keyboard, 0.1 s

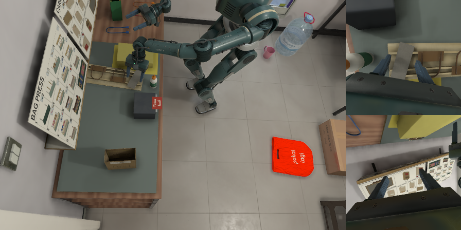R -91 1089 1008, -86 20 -48, 49 0 -87, 82. L -61 1204 736, -13 94 -32, -94 -2 33, 65. Base. Camera 1259, 11 91 40, 99 -12 0

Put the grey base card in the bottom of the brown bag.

L> f6 w1 x2
